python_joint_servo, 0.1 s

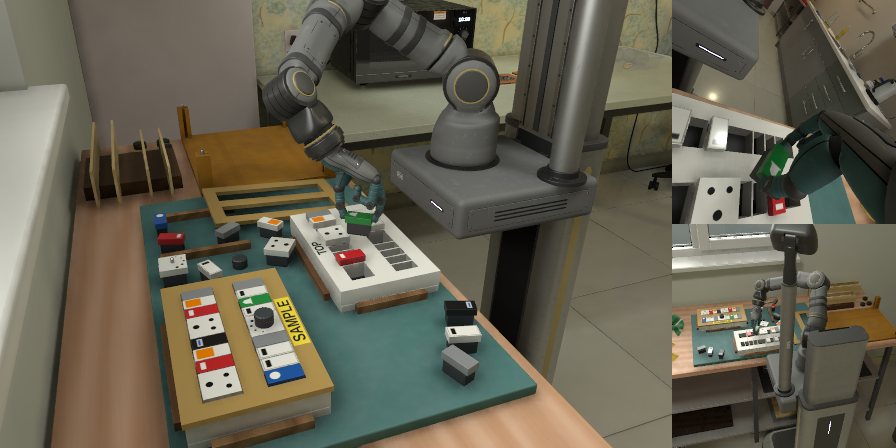R joints 29 53 67 98 -14 72 -105, 368 198 915, 1 1 -100, -81 59 0, 24, tips 13 14 105, 13 64 105, 5 38 53. Torso joints 537. Base. Camera 681 949 1321, -30 -83 -46, -94 34 0
arm.servo_j([0.505, 0.920, 1.174, 1.714, -0.237, 1.249, -1.831])
arm.gripper.move(0.024)
arm.move_thumb(0.013, 0.014, 0.105)
arm.move_index(0.013, 0.064, 0.105)
arm.move_middle(0.005, 0.038, 0.053)
torso.move(0.537)
base.move(0.000, 0.000, 0.000)

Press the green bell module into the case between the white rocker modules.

arm.servo_j([0.532, 0.926, 1.194, 1.735, -0.291, 1.381, -1.981])
arm.gripper.move(0.009)
arm.move_thumb(0.014, 0.030, 0.102)
arm.move_index(0.015, 0.049, 0.102)
